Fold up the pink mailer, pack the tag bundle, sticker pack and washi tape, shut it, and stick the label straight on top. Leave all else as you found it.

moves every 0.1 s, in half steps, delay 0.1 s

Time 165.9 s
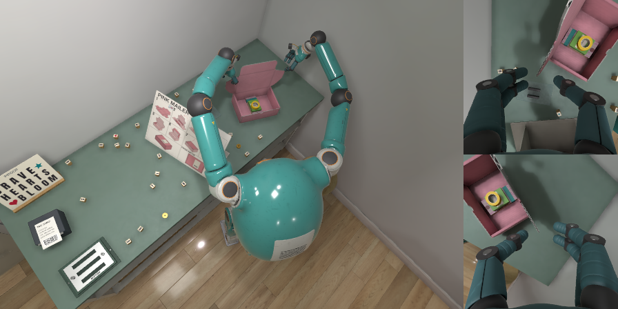C565 R610772512468594516516489598040t500471645i512528647m488528646e660743440 L531773483515594530572511431041t500529645i512471647m488472646e497712395

Li500500499
hold
R498502500 L500502502
R496514499 L504510501
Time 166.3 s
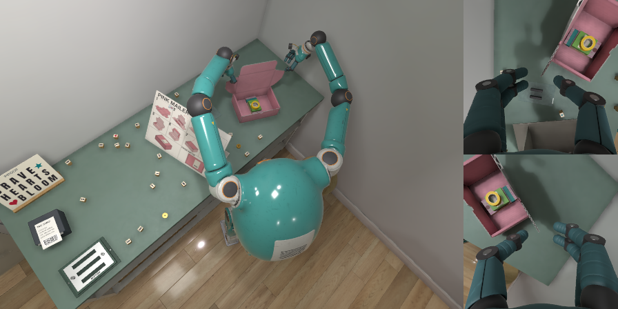C565 R610772512468594516516489598040t500471645i512528647m488528646e660743440 L530773484515594531571511431040t500529645i512472646m488472646e497712395

R491526495 L508522503e506502501
R489536493502498500500 L513532504502498500500e509504507
R489540493t500504500i500496500m500496500 L515536504t500496500i500503500m500504500e507508509
R491536495t500511500i500489500m500489500 L510532503t500489500i500511500m500511500
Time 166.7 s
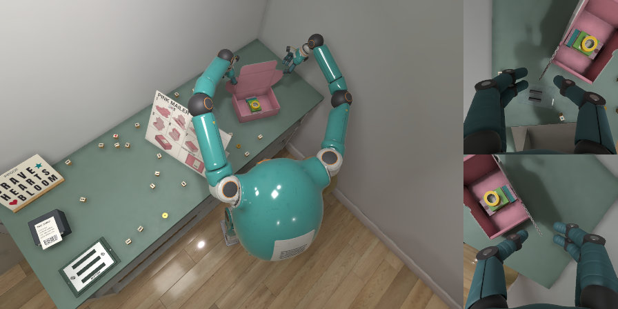C565 R608777511468594516516488598040t500471645i512528647m488528646e662746440 L532777485515594532572512431041t500529645i512472646m488472646e498713396

R491528495t500507499i500494499m500494499 L508526503t500498500i500502500m500502500
R492522497t500502500i500498500m500498500 L506522503t500499500i500501500m500502500
R494516499t500503499i500497499m500498499 L506520501t500496500i500504500m500504500
R496510499t500514495i500489497m500489497 Lt500496500i500504500m500505500
